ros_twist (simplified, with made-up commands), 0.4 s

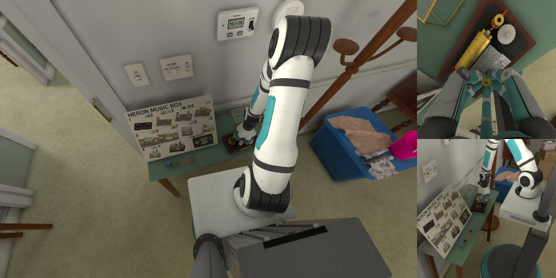R 402 -125 65, 0 0 -100, -100 7 0, 18, tips 0 -17 146, 16 -6 146, 11 13 146, -10 14 146, -16 -5 146. Camera 5 172 915, 46 -10 -88, -21 -98 0

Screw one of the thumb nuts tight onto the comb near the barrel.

twist: {linear: {x: -0.001, y: 0.001, z: 0.001}, angular: {x: 0.00, y: 0.00, z: -0.10}}
gripper: {position: 0.015}
thumb: {thumb_x: 0.000, thumb_y: 0.000, thumb_z: 0.000}
index: {index_x: 0.005, index_y: -0.002, index_z: 0.002}
middle: {middle_x: 0.001, middle_y: 0.002, middle_z: 0.003}
ring: {ring_x: -0.004, ring_y: 0.005, ring_z: 0.002}
little: {little_x: -0.004, little_y: -0.003, little_z: 0.002}
